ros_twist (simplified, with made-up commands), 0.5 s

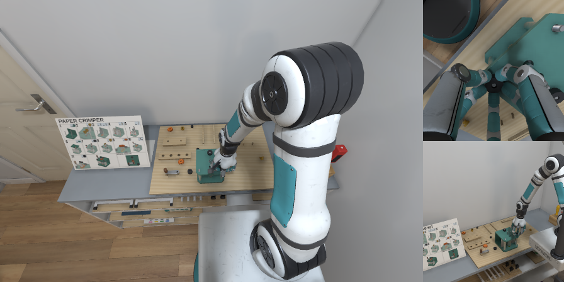R 409 112 145, 2 6 -100, 99 -13 1, 22, tips 0 -19 145, 18 -7 147, 13 15 146, -10 15 146, -17 -5 146. Base. Camera 15 184 905, 59 -3 -81, -5 -100 0

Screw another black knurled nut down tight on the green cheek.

twist: {linear: {x: 0.001, y: -0.001, z: 0.000}, angular: {x: 0.04, y: 0.12, z: -1.97}}
gripper: {position: 0.007}
thumb: {thumb_x: 0.000, thumb_y: 0.000, thumb_z: 0.000}
index: {index_x: 0.000, index_y: 0.000, index_z: 0.000}
middle: {middle_x: 0.000, middle_y: 0.000, middle_z: 0.000}
ring: {ring_x: 0.000, ring_y: 0.000, ring_z: 0.000}
little: {little_x: 0.000, little_y: 0.000, little_z: 0.000}
cmd_vel: {linear: {x: 0.000, y: 0.000}, angular: {z: 0.000}}
